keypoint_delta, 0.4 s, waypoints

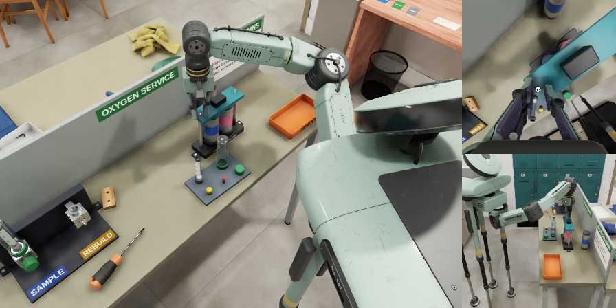R -73 767 789, 0 100 0, 99 0 12, 19. Base. Camera 961, 2 78 63, 100 -3 0

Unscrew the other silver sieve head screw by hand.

R499502499512500534488500467 B500500500
